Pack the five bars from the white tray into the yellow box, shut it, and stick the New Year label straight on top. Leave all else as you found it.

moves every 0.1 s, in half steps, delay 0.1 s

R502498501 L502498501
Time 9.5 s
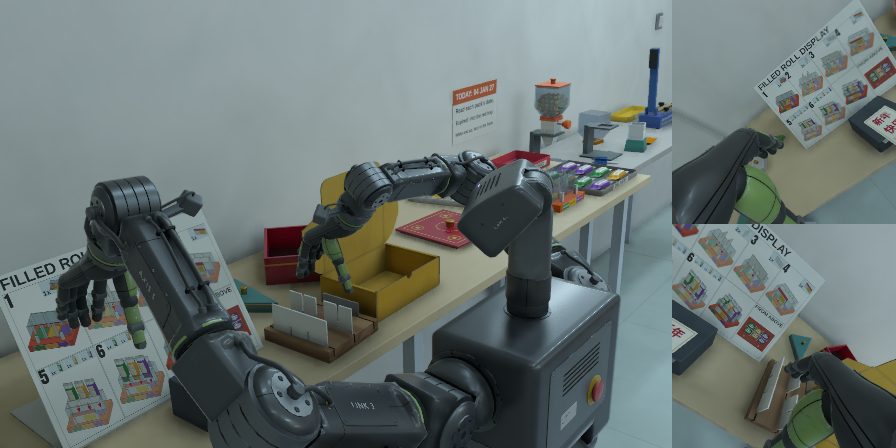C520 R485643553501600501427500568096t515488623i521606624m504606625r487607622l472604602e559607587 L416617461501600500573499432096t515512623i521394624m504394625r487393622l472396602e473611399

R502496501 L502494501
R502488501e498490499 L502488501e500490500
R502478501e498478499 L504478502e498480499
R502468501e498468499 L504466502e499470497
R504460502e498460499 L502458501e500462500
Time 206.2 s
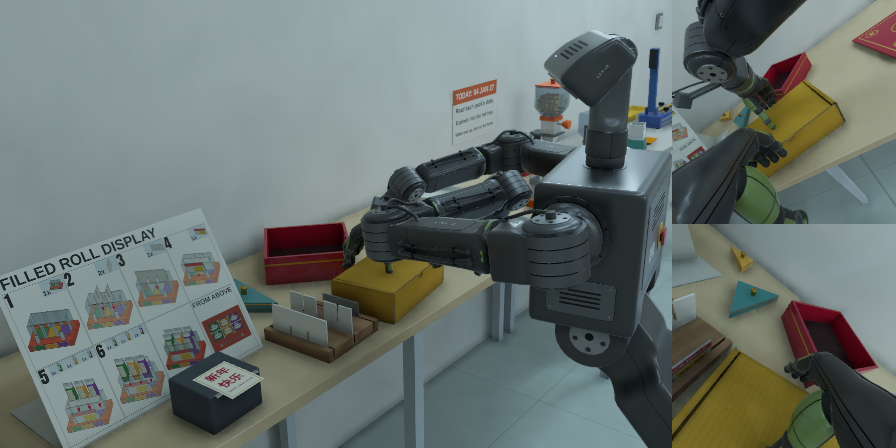C520 R509672631501599488418508556096t515490622i521606624m504606625r488607622l472603603e598613655 L557660602494600505581508442071t515496624i521411626m504410625r488410621l473408608e515618544

R503480499 L460486481505500504500t500488500i500511500m500512500r500512500l500514501e471462473
R512456503t499502501 L426476469507500508500t500488500i500511500m500512500r500512500e449446444
R525438508504500502500t499497501e513484506 L400470458509500513500t500489500i500511500m500512500r500512500l500511500e440436422
R552438521504500500500t500496500e552466521 L385464453510500516500t500490500i500512500m500512500r500512500l500510500e437442401
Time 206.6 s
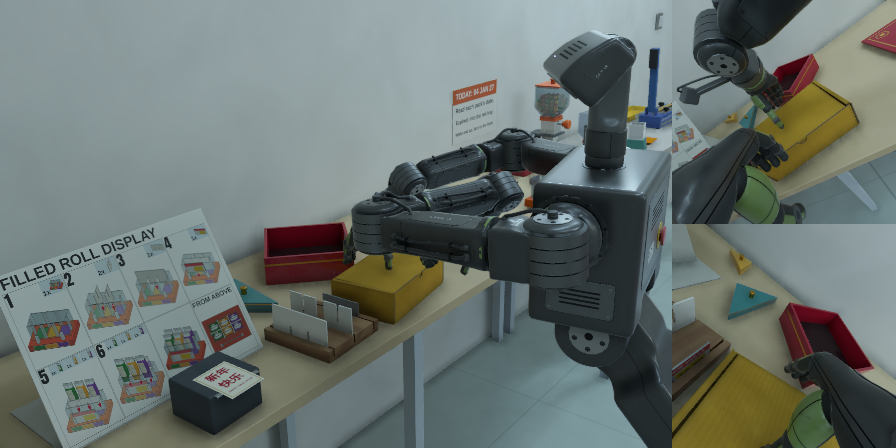C520 R510666632501599489418507556096t515492623i521606624m504606625r488607622l472603603e601610657 L545656598489599508580514442049t515485624i521421626m504422625r488422621l473422609e505607533

R583448535504500500500 L381464452512498517500t500491500i500511500m500511500r500510500l500504500e442464390
R602454547506500501500t500498500 L385464453512498517500t500491500i500506500m500505500r500505500l500504500e451474385
R611464551507500499500 L394470458511500514500t500497500i500503500m500503500r500503500l500503500e464484390
R613464552507502499500 L420476468508500511500m500501500r500501500e477488414
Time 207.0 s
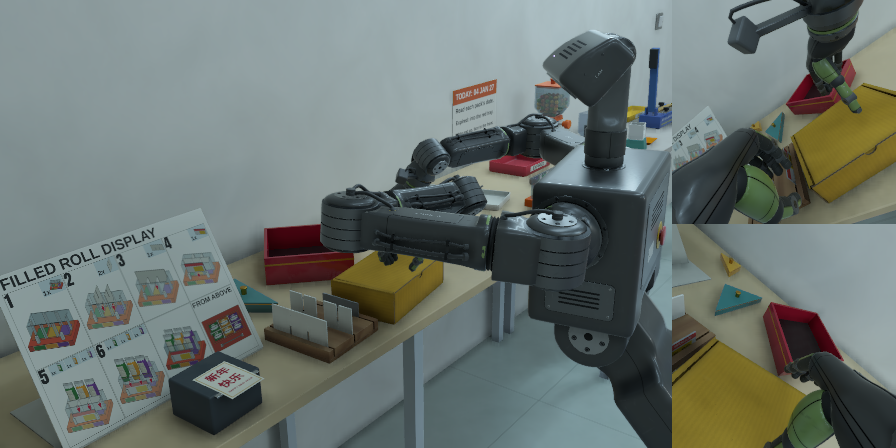C520 R525656639500600493418504557096t515488623i521606624m504606625r488607622l472603603e616605661 L522650590479596515579526444029t515476625i521432626m504433625r488432621l472428610e497602515

R611464551507502499500 L450484478505500507500t500497499i500504499m500502499
R605466549507500499500 L478492490t499500500i500501500m500501500
R596468544507500499500 Lt500498500
R569478531 L501498498499498502500
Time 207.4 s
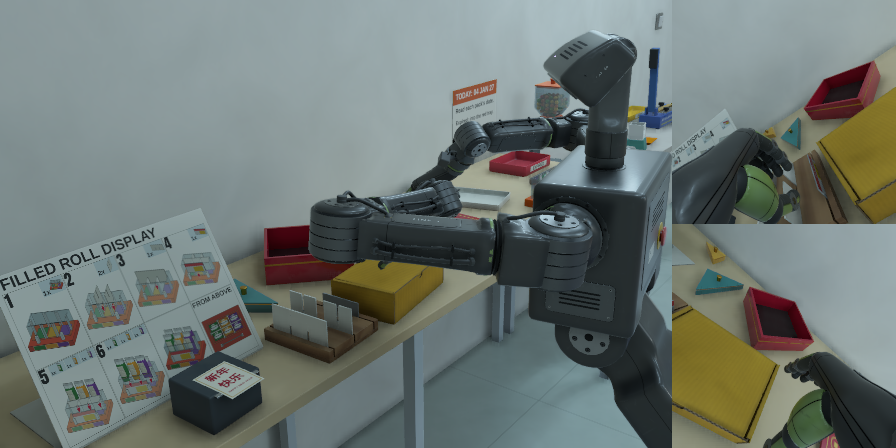C520 R548649650500600498418501557096t515488623i521606624m504606625r488607622l472603603e642605661 L510646586474594520577533445024t515473624i521435625m504434625r488433622l472431610e494600502

R541486517 Lt500499500
R517492506 L499500497500500500500
hold
hold
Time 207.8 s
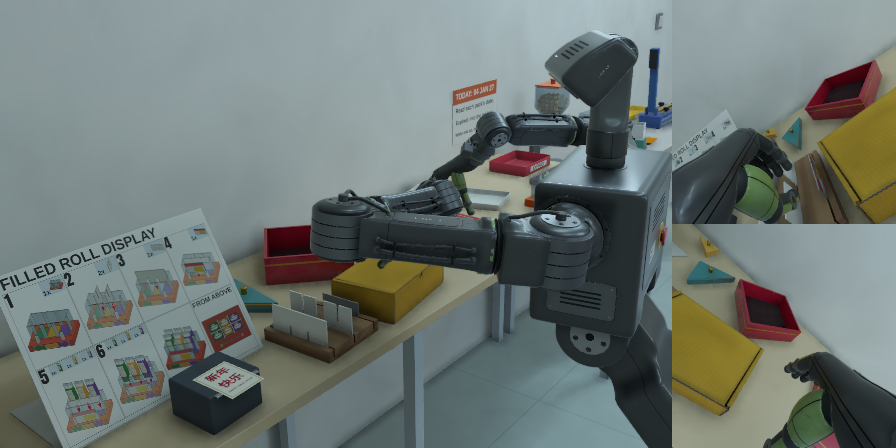C520 R559646655500600499418500557096t515488623i521606624m504606625r488607622l472603603e654605658 L510646586473594519577533445024t515473624i521434626m504434625r488433622l472431610e494600502

hold
hold
hold
hold
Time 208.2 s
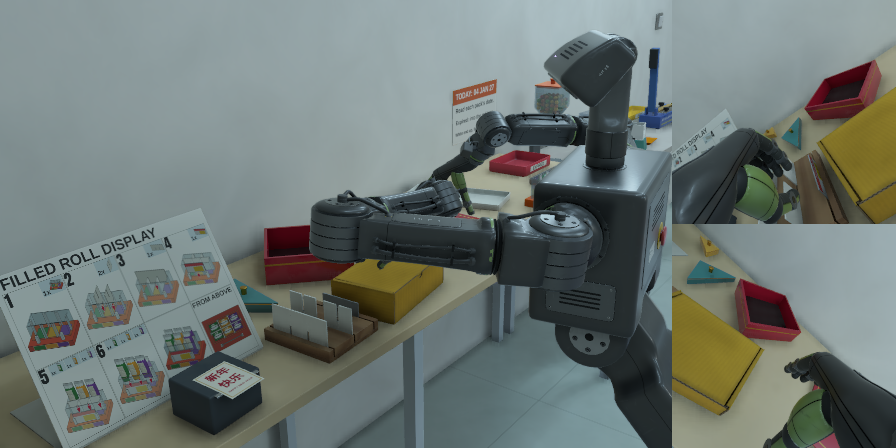C520 R559646655500600499418501558096t515488623i521606624m504606625r488607622l472603603e654605658 L510647586473594519577533445024t515473624i521434626m504434625r488433622l472431610e494600502

L501496498
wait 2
R502498496
hold
B496500497
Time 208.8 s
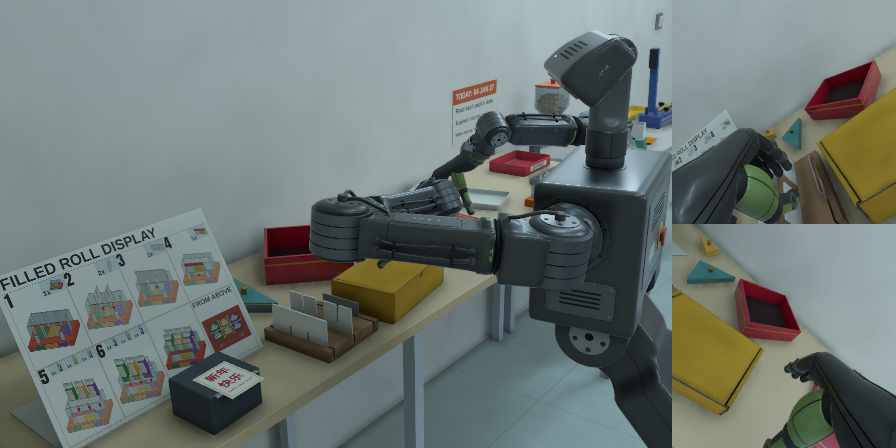C520 R559646655500600499418501558096t515488623i521606624m504606625r488607622l472603603e654605658 L510646586473594519577533445024t515473624i521434626m504434625r488433622l472431610e494600503

B483498488
R504496497502500501500 L504498495 B467497477
B456496469
R515492492 B454496467
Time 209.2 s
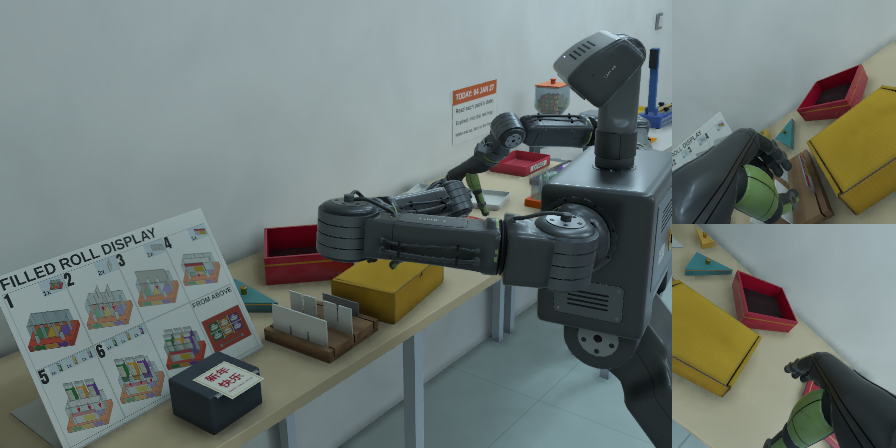C520 R577646653501600500422500562096t515488623i521606624m504606625r488607622l472603603e673605649 L524647587475595520574533441024t515473624i521434626m504434625r488433622l472431610e503600504

B460496472
B476497483
hold
Lm500499500
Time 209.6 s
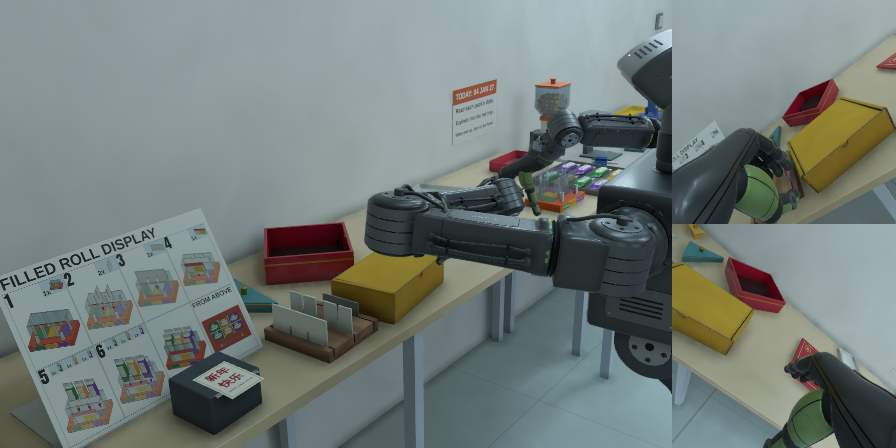C520 R597645648499600501425499567096t515488623i521606624m504606625r488607622l472603603e689605641 L540645585475594523570534437024t515473624i521434626m504434625r488433622l472431610e512600505

hold
hold
hold
hold
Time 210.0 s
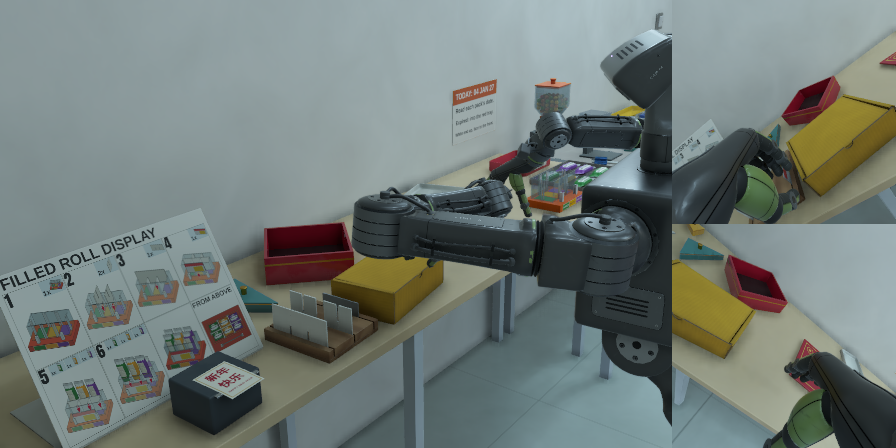C520 R593647650501600500425501566096t515488623i521606624m504606625r488607622l472603603e688605641 L536647587476595522571532437024t515473624i521434626m504433625r488433622l472431610e511600505

hold
hold
hold
hold
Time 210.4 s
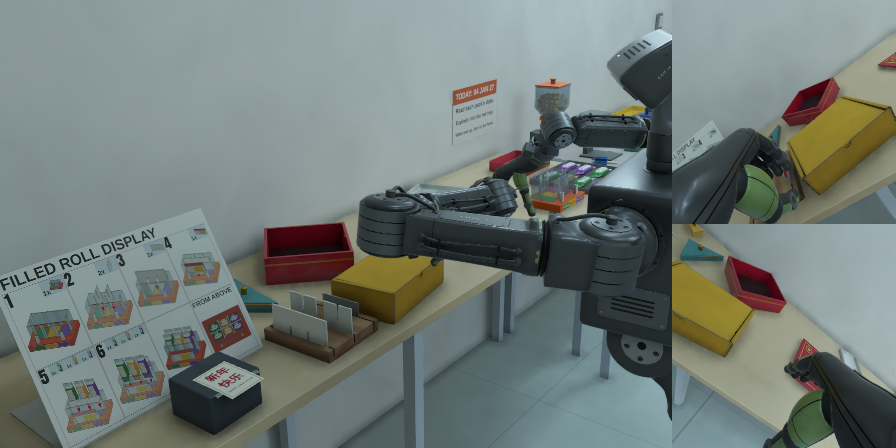C520 R594646650500600500425500566096t515488623i521606624m504606625r488607622l472603603e688605641 L537646586476594522570533437024t515473624i521434626m504433625r488433622l472431610e511600505

L488498483
L473496465
L445498438
L425498417499498497500e484502372
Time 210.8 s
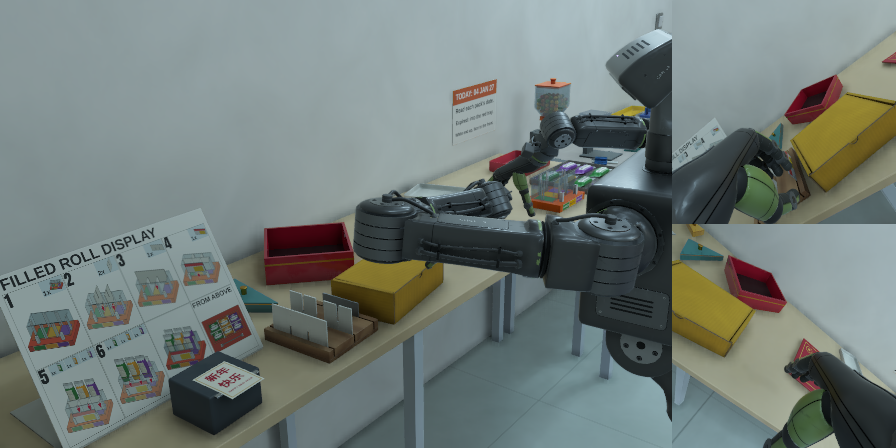C520 R594646650500600500425500566096t515488623i521606624m504606625r488607622l472603603e688605641 L533646582475594522570533437024t515473624i521434626m504433625r488433622l472431610e510600500

L411500404e498498352
L407498402e512502341
L408498400498498499500e527512347
L407496402e541514355
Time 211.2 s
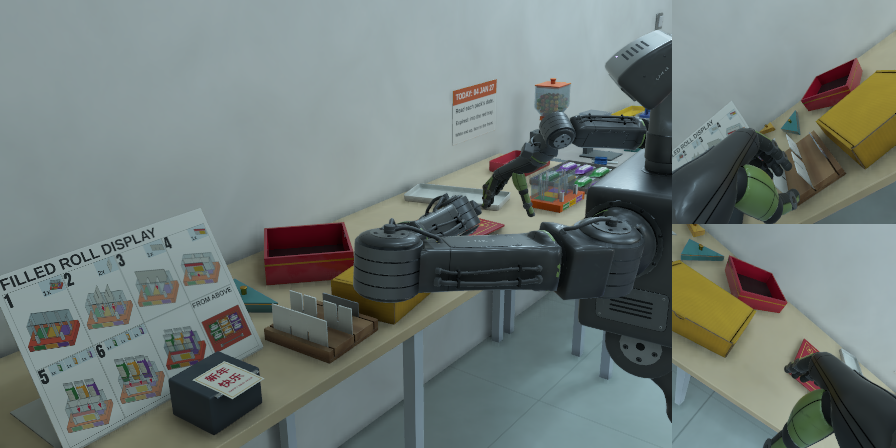C520 R594646649500600500425500566096t515488623i521606624m504606625r488607622l472603603e689605641 L511647559477595520572531437024t515473624i521434626m504433625r488433622l472431610e511602461

L406498401498498499500e553516368
L406500401e560516385
L406500401501496498500e562514403
L406498399
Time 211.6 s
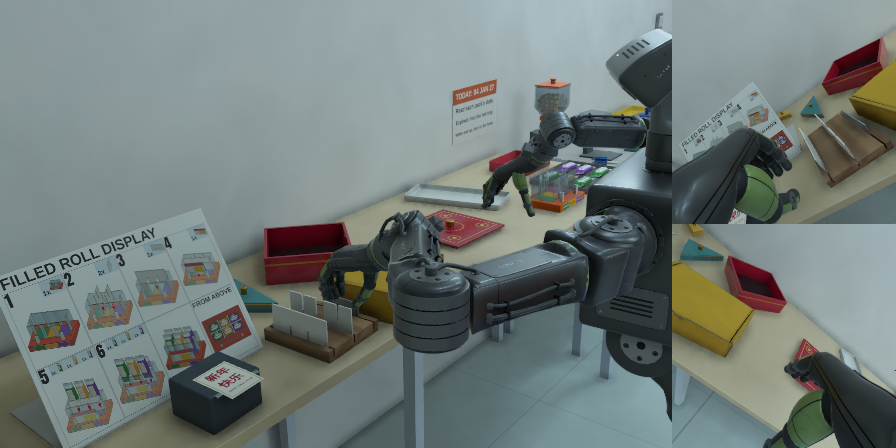C520 R594646649500600500425500566096t515488623i521606624m504606625r488607622l472603603e688605641 L490647539478596519573529438024t515473624i521434626m504433625r488433622l472431610e523605436

L406496399498498499500
L407498402
L406498404498498499500
L406500401
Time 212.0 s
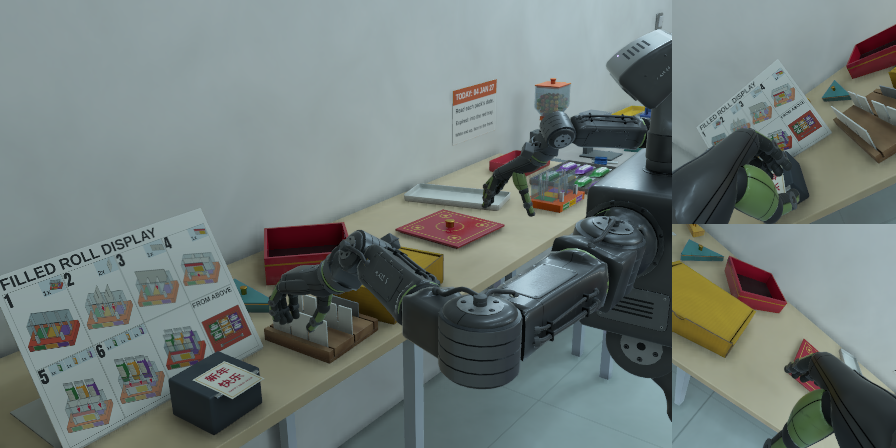C520 R594646649500600500425500566096t515488623i521606624m504606625r488607622l472603603e688605641 L470647517479596518574528439024t515473624i521434626m504433625r488433622l472431610e533608425

L406498401497498501500
L407500402497496501500
L412500406
L419498414498498499500
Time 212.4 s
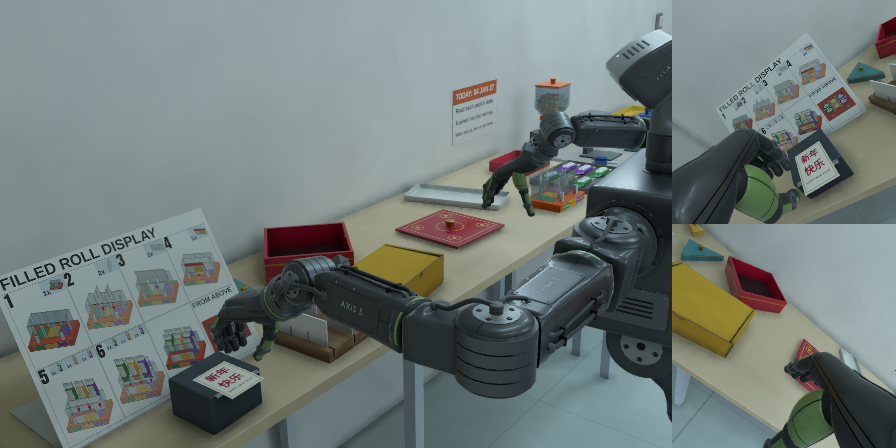C520 R594646649500600500425500566096t515488623i521606624m504606625r488607622l472603603e688605641 L452647499480596517575527440024t515473624i521434626m504433625r488433622l472431610e535608423

L441498438
L465498463
L486496482
L498496495
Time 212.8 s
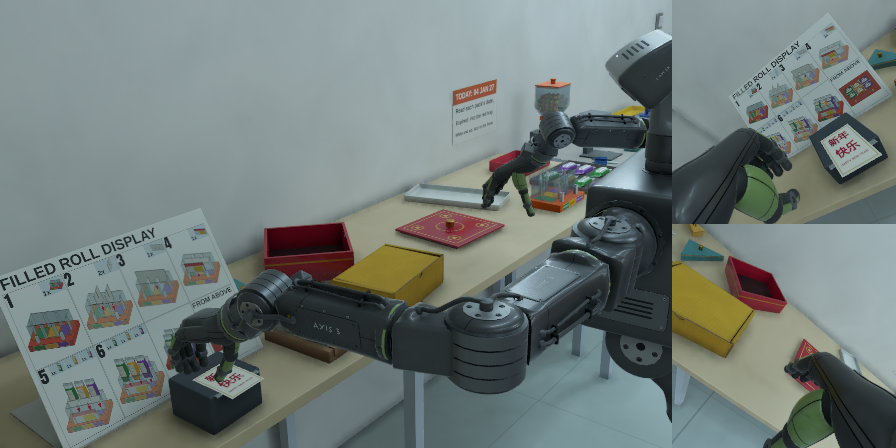C520 R594646649500600500425500566096t515488623i521606624m504606625r488607622l472603603e688605641 L441647487480597517576526440024t515473624i521434626m504433625r488433622l472431610e533608425

hold
hold
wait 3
L503496504
hold
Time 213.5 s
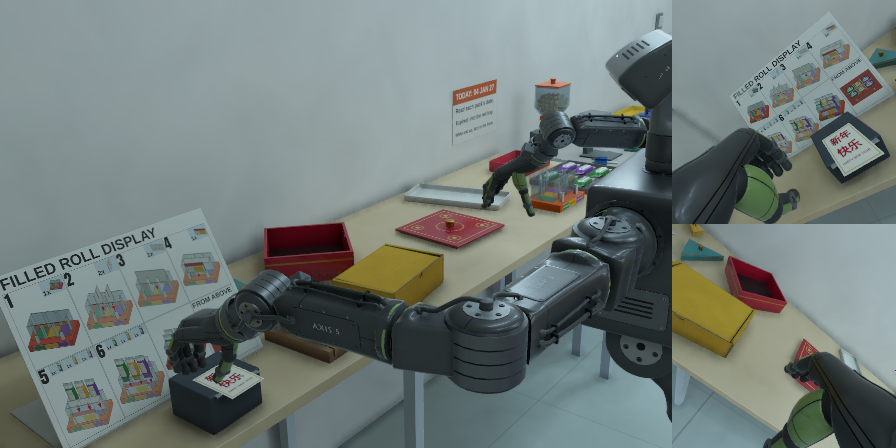C520 R594646649500600500425500566096t515488623i521606624m504606625r488607622l472603603e688605641 L440647487480597517576526440024t515473624i521434626m504433625r488433622l472431610e533608425

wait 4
L503496499
hold
L501496498499500502500
hold
L502496501
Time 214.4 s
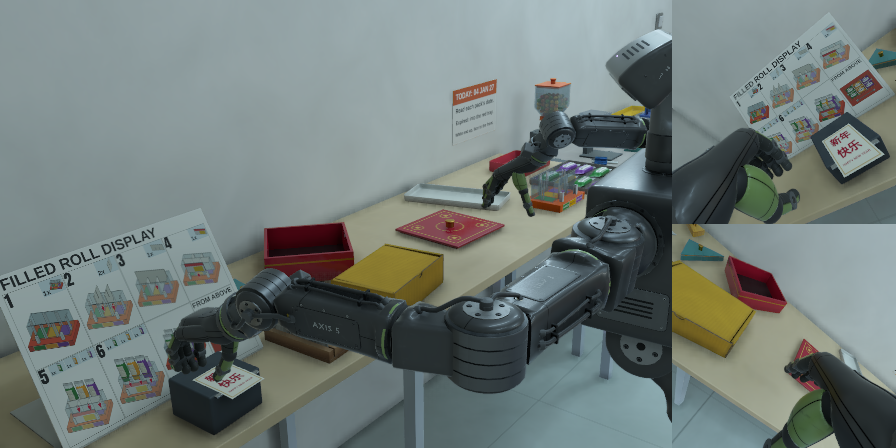C520 R594646649500600500425500566096t515488623i521606624m504606625r488607622l472603603e688605641 L440647488480597516576526440024t515473624i521434626m504433625r488433622l472431610e533608425

L502496501
L502494501
Le500502500
hold
L502496501e500500500
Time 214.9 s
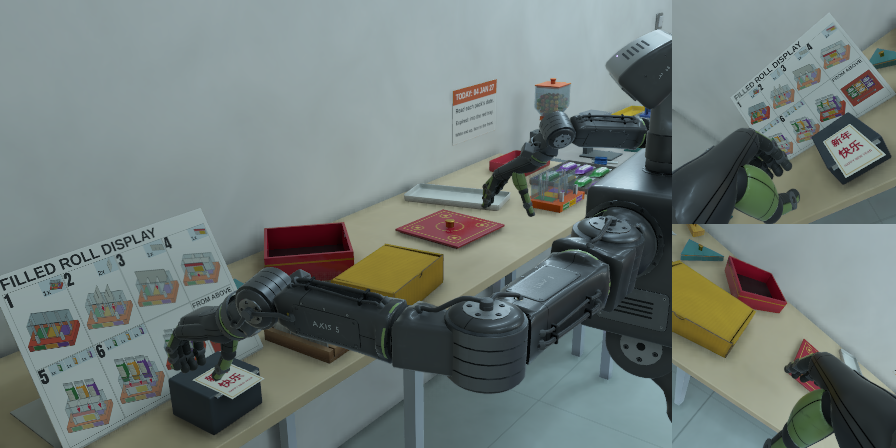C520 R594646649500600500425500566096t515488623i521606624m504606625r488607622l472603603e688606641 L440647488479597516576526440024t515473624i521434626m504433625r488433622l472431610e533608425

L502494501497500501500e500500500
L502496501e500500500
Le500500500
L501496503e500500500
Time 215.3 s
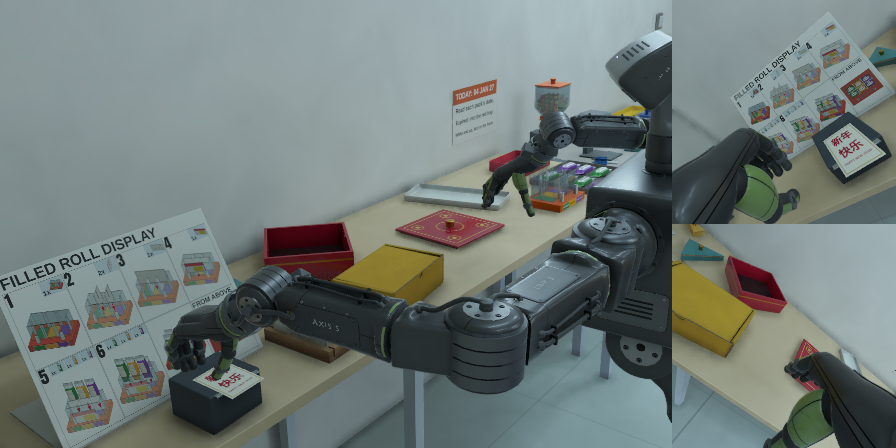C520 R594646649500600500425500566096t515488623i521606624m504606625r488607622l472603603e688606641 L440646488479597515575526440024t515473624i521434626m504433625r488433622l472431610e533608425

Le500500500
L501496503e500500500
Le500500500
L503496504e500500500
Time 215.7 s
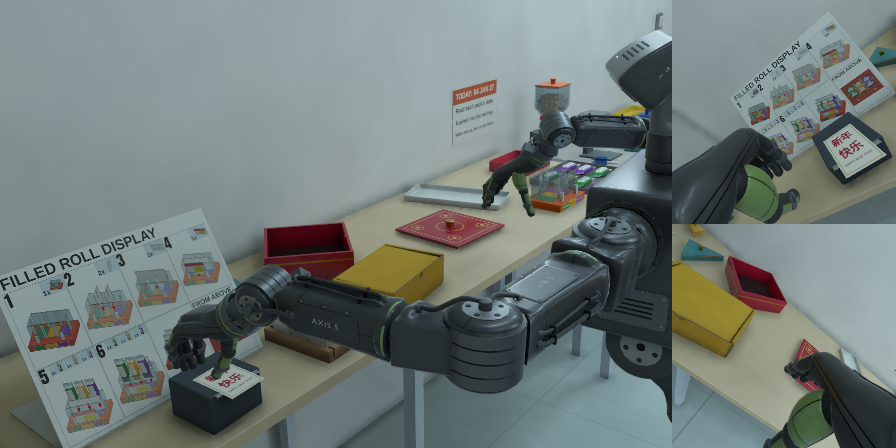C520 R594646649500600500425500566096t515488623i521606624m504606625r488607622l472603603e688606641 L440646488479597515575526440024t515473624i521434626m504433625r488433622l472431610e533608425

L503496504500502500500e498500499
Le498500499
Le501500498
Le501500498
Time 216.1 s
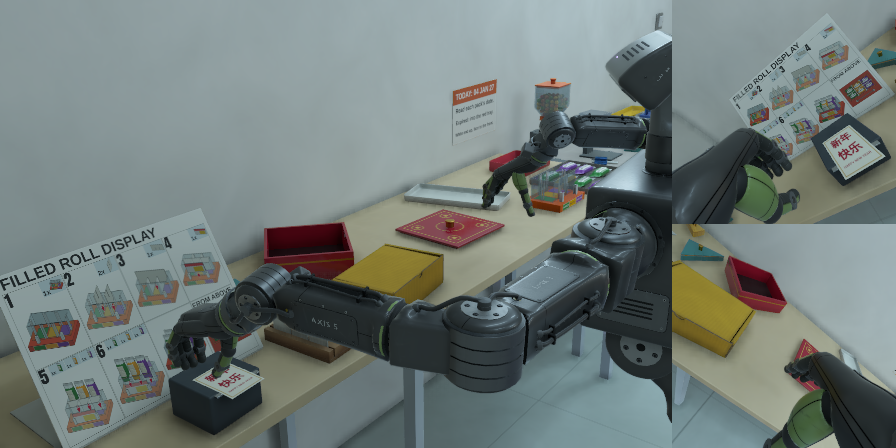C520 R594646649500600500425500566096t515488623i521606624m504606625r488607622l472603603e688606641 L440646489479597515575526439024t515473624i521434626m504433625r488433622l472431610e532608425

Rt500503501i500499500m500498500r500498500l500499501 Le501502498
Rt500514501i500488501m500487500r500488500l500490505 L508502506504500506500e508502493
Rt500513501i500488501 L519508516508500511500
Rt500512500i500489500m500487500r500490499l500491504 L535522533517502519500
Rt500504499i500498499m500495500r500491499 L553536546525504530500
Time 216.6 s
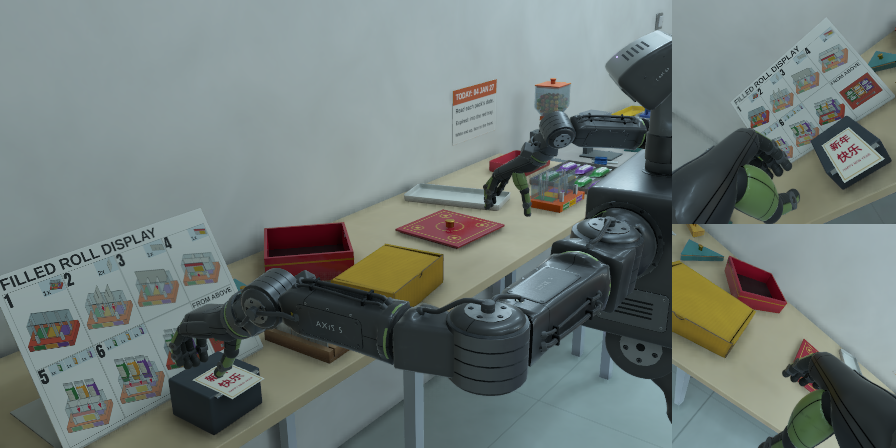C520 R594646649500600500425500566078t515500624i521594626m504594625r488596622l472595607e688606641 L442647491474595519573533440024t515473624i521434626m504433625r488433622l472431610e536609422

Rt500504500i500496500m500496500r500496500l500497501 L564542551530504539500
Rt500505500i500498500r500496500 L569542551532504540500
Rt500510500i500495500m500497500 L569540555535508539500
Rt500500501i500498500m500499500 L572544568534510536500
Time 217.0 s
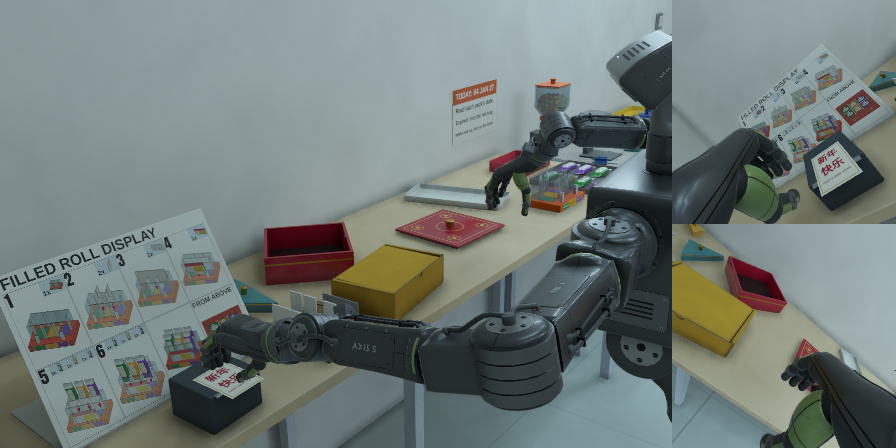C520 R594646649500600500425500566070t515505624i521590625m504589625r488591622l472591608e688606641 L448653496457585530566552446024t515473624i521434626m504433625r488433622l472431610e541611418

Rt500497500 L569536573531514528500
Re503470499 L554506568
L535492548
hold
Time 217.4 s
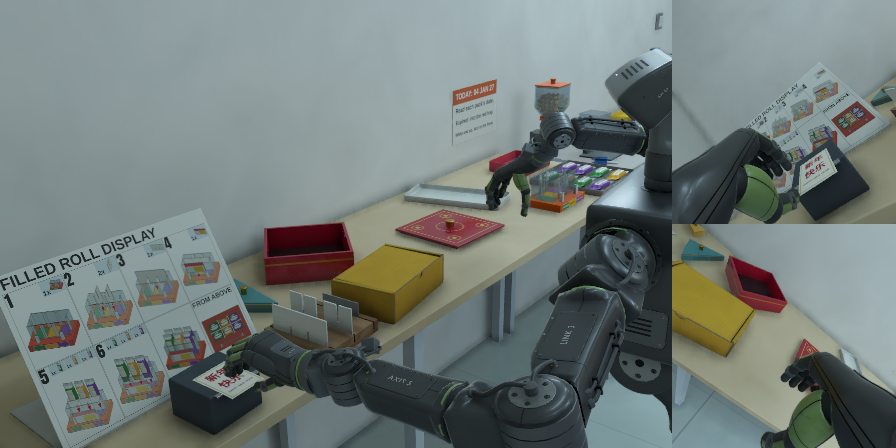C520 R594646649501600500425500566067t515506624i521588625m504588625r488589621l472591609e688609641 L455658501445573541556569453024t515473624i521434626m504433625r488433622l472431610e547629416

hold
hold
hold
hold
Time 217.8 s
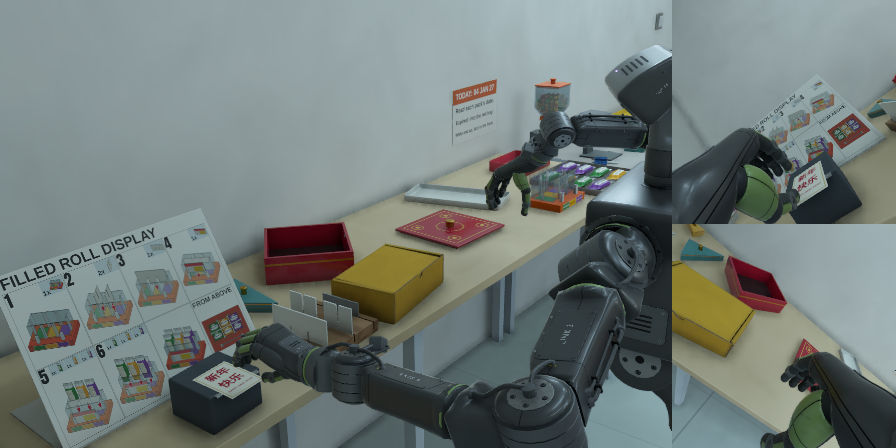C520 R594646649500600500425500567068t515505624i521588625m504588625r488589621l472591609e688605641 L457658505444570545553571454024t515473624i521434626m504433625r488433622l472431610e547630416

hold
hold
R503500504
hold
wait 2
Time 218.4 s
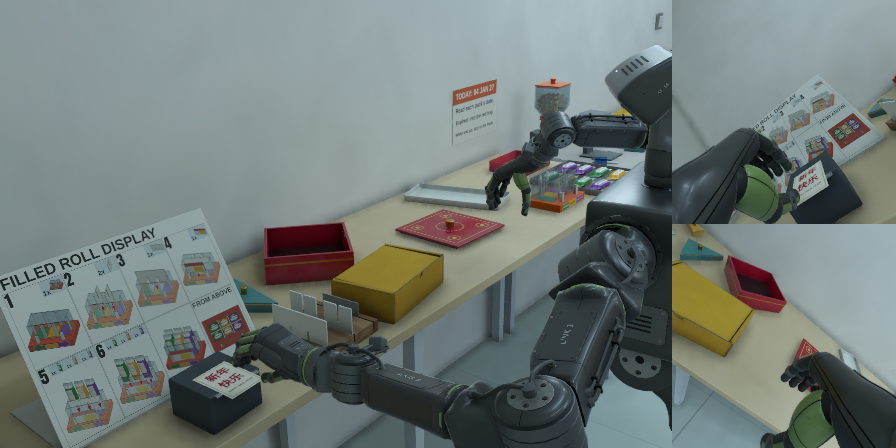C520 R594646650500600500425500567068t515505624i521588625m504588625r488589621l472591609e689606640 L457658505444570545553571454024t515473624i521434626m504433625r488433622l472431610e547630416

L496488500498500504500
L493482501497500505500e491480500
Le491474500
L500496500
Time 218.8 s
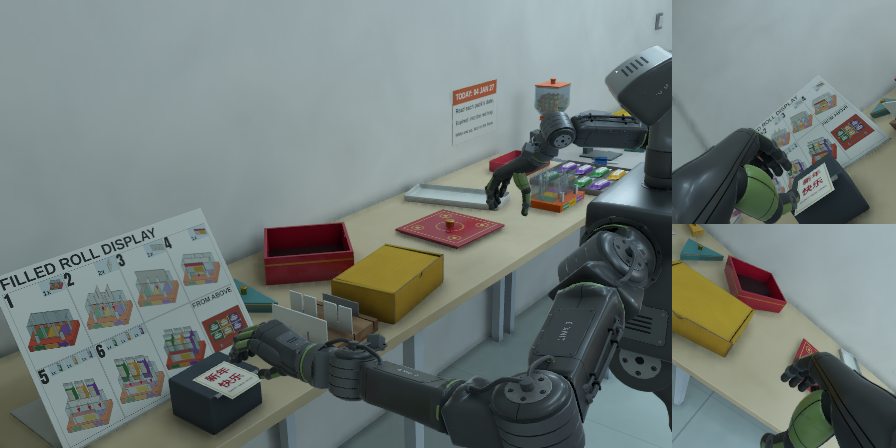C520 R594646650500600500425500567068t515505624i521588625m504588625r488589621l472591609e689606640 L456656505443569544551572453024t515473624i521434626m504433625r488433622l472431610e546626416

Le496478500
L501500498498500499500
L500498500498500499500e493476501
Le493478501
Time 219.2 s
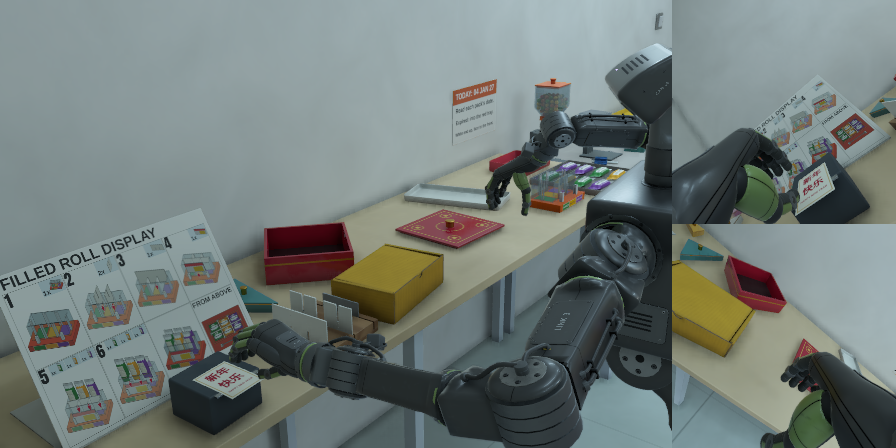C520 R594646650500600500425500567068t515505624i521588625m504588625r488589621l472591609e689605640 L456655505443570544551572452024t515473624i521434626m504433625r488433622l472431610e545623416

L501498498e493478501
Le495480502
hold
L500496500e495484502
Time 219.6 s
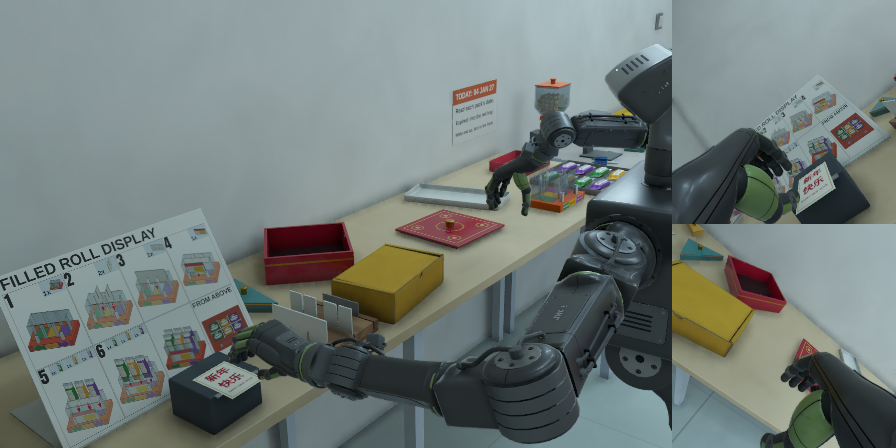C520 R594646650500600500425500567068t515505624i521588625m504588625r488589621l472591609e689605640 L456655505443569544551572453024t515473624i521434626m504433625r488433622l472431610e544618417

Re498506499 Le494482499
L501496498
L501498498497500501500e496486503
Re501496498 Le493486501
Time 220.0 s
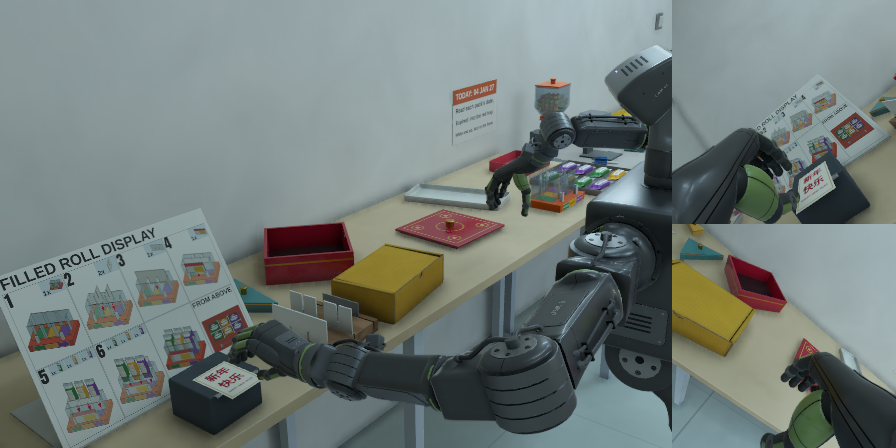C520 R594646650500600500425500567068t515505624i521588625m504588625r488589621l472591609e689605640 L456655505443569544551572452024t515473624i521434626m504433625r488433622l472431610e543615417

hold
hold
hold
hold
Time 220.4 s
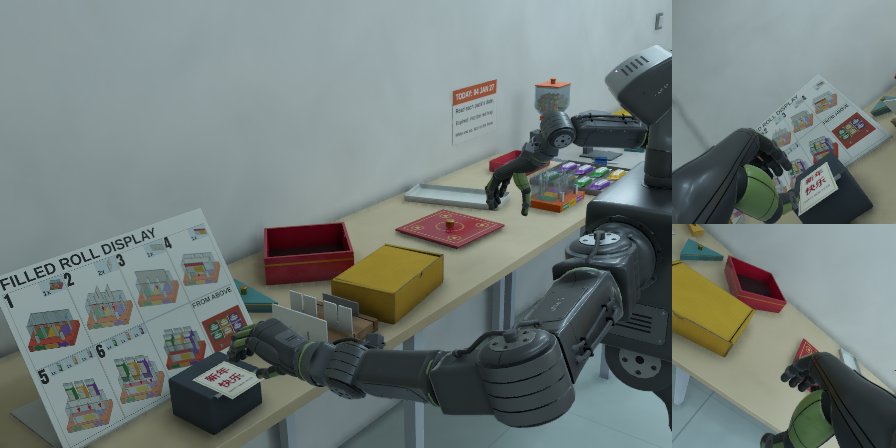C520 R594646650500600500425500567068t515505624i521588625m504588625r488589621l472591609e689605640 L456655505443569544551572452024t515473624i521434626m504433625r488433622l472431610e542614417

L501508503
L499516506501498498500
L497528507502498496500
L494536508503498495500
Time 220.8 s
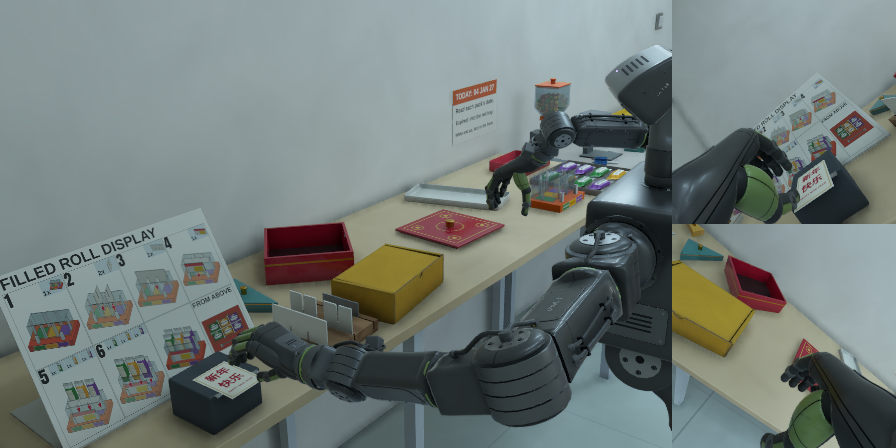C520 R594646650500600500425500567068t515505624i521588625m504588625r488589621l472591609e689605640 L456658506443570544552572453024t515473624i521434626m504433625r488433622l472431610e541615418

L493542510503498495500
L494540508
L495530506501498498500
L498518504501498498500
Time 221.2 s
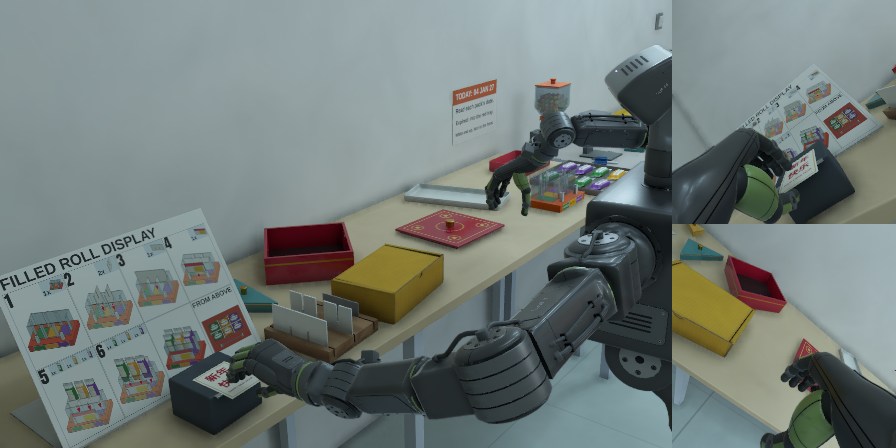C520 R594646650500600500425500567068t515505624i521588625m504588625r488589621l472591609e689605640 L454667507445571544554571455024t515473624i521434626m504433625r488433622l472431610e537616421

L499506502
hold
hold
L497502505
L492508512
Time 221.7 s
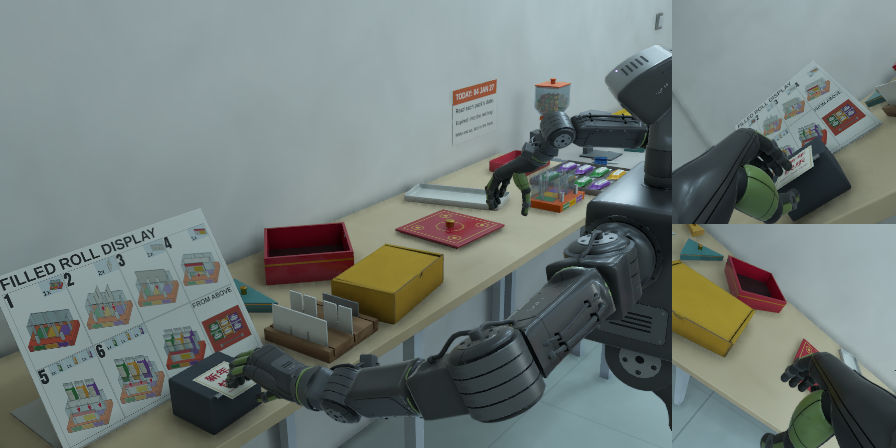C520 R594646650500600500425500567068t515505624i521588625m504588625r488589621l472591609e689605640 L454668508445571544555571455024t515473624i521434626m504433625r488433622l472431610e535616423

L486510515
L481508517
L484504515
L489502508
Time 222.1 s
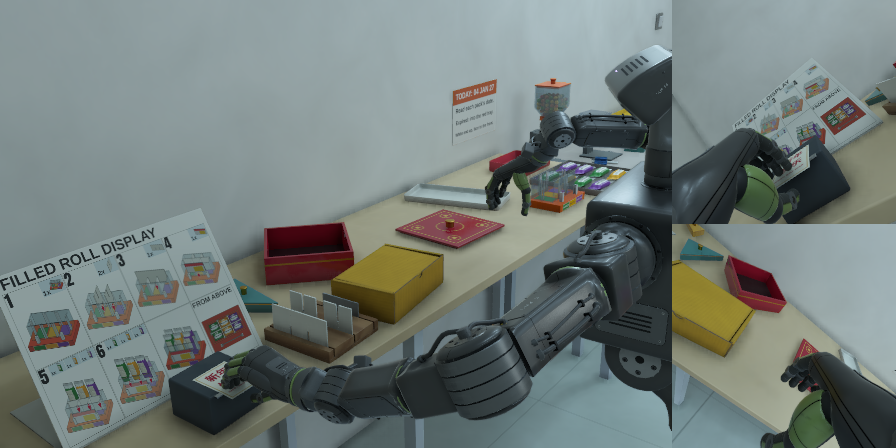C520 R594646650500600500425500567068t515505624i521588625m504588625r488589621l472591609e689605640 L450671511445571544555571455024t515473624i521434626m504433625r488433622l472431610e531618427

hold
L500498500
hold
hold
Lt500495500i500506500m500505500r500505500l500506500
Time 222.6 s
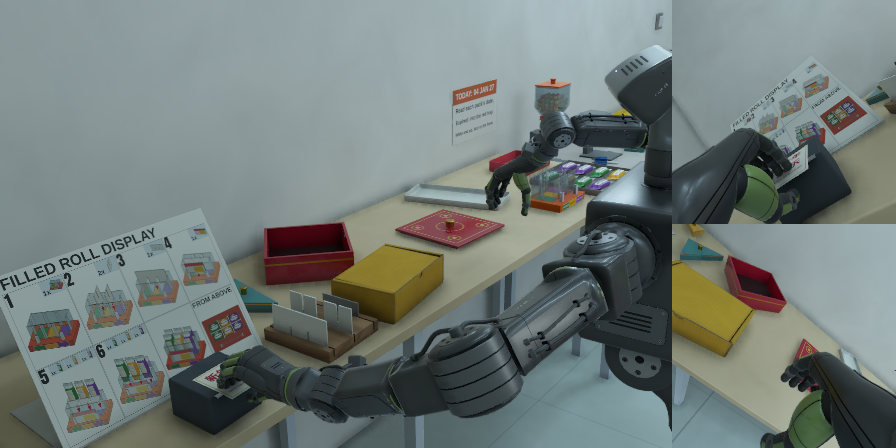C520 R594646650500600500425500567068t515505624i521588625m504588625r488589621l472591609e689605640 L449671512445571544555571455024t515473624i521434626m504433625r488433622l472431610e531618427

hold
L502498501i500506500m500501500r500505500l500506500
Lt500496500i500500499m500499499r500505500l500506500
Lt500496500r500505500l500506500
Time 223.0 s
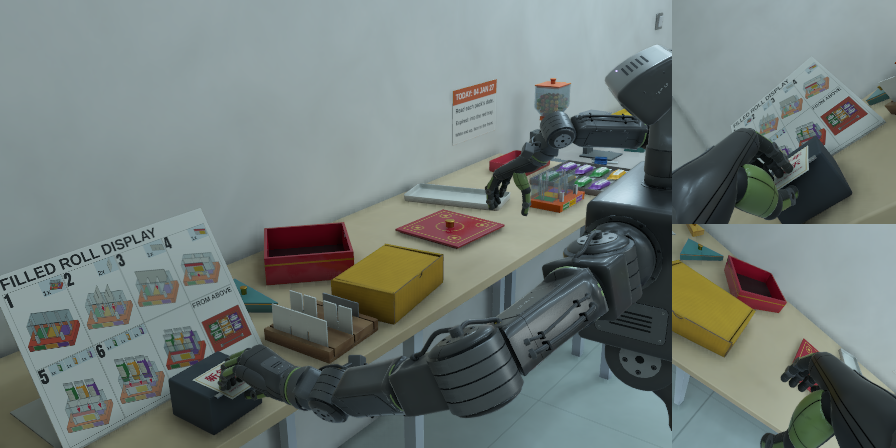C520 R594646650500600500425500567068t515505624i521588625m504588625r488589621l472591609e689605640 L449671512445571544555571455016t515468624i521438626m504436626r488438622l472438610e531618427

Lt500496500r500505500l500506500
Lt500496500r500500499l500506500
Lt500496500i500499500r500500499
Lt500496500
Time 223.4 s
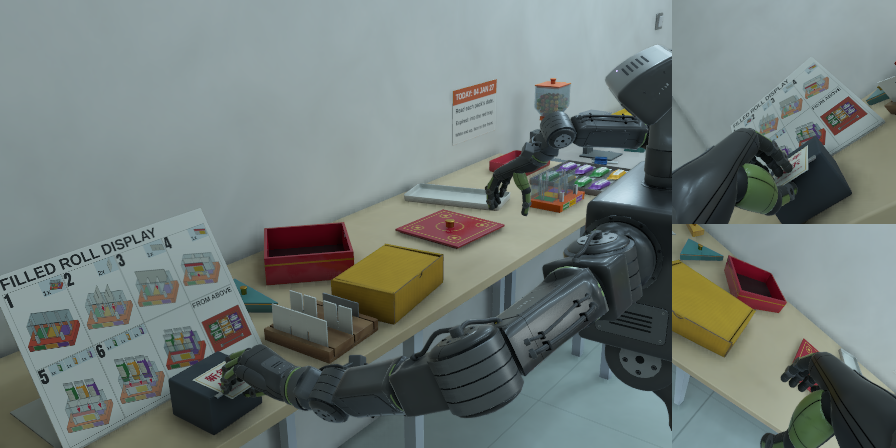C520 R594646650500600500425500567068t515505624i521588625m504588625r488589621l472591609e689605640 L449671512445571544555571455013t515463624i521437625m504434625r487440621l472446610e531618427

Lt500496500
Lt500495500r500500501
Lt500494498i500502500m500501500r500501500l500493500
Lt500493497i500503499l500491500
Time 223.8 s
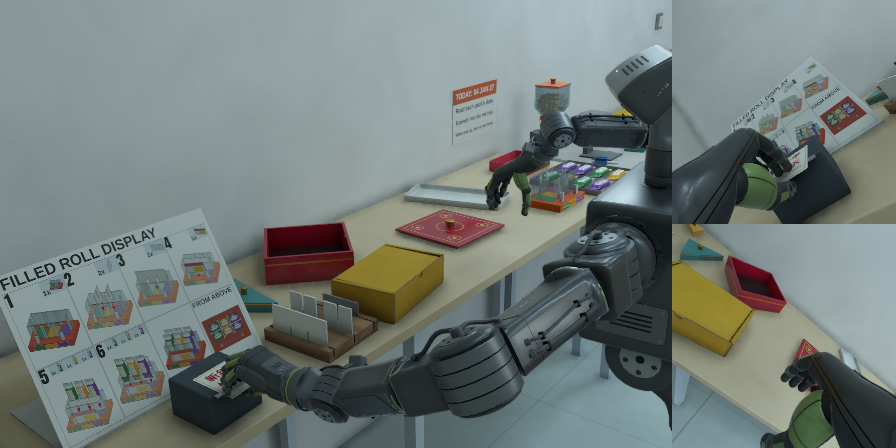C520 R594646650500600500425500567068t515505624i521588625m504588625r488589621l472591609e689605640 L450671512445571544555571455011t515461625i521436625m504434625r487439622l472447610e531618427

Lt501493497i500505499m500503500r500502499l500494500
Lt500496499i500505499r500503499
hold
L500500500
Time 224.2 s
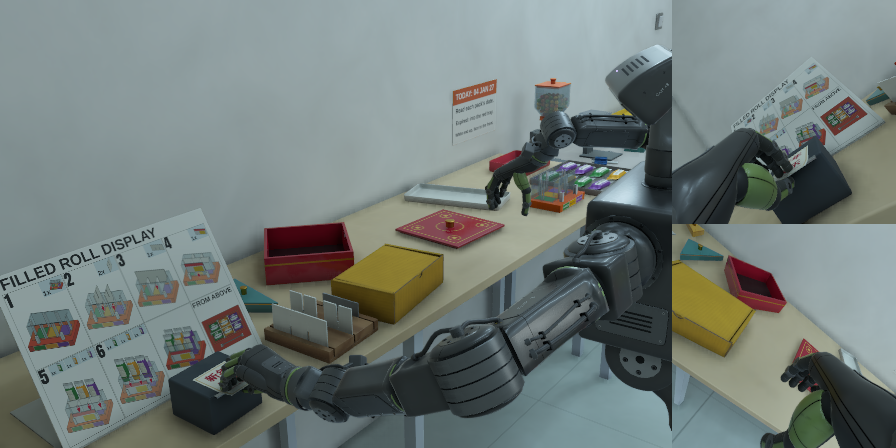C520 R594646650500600500425500567068t515505624i521588625m504588625r488589621l472591609e689605640 L449671512445571544555571455005t515456623i521437625m504436625r487439622l472439610e531618427

L500496500
L500490500t500496499i500504499m500502499
L504478497505498504500t500496499i500505499
L507462495510498511500t500495498m500502499r500502499
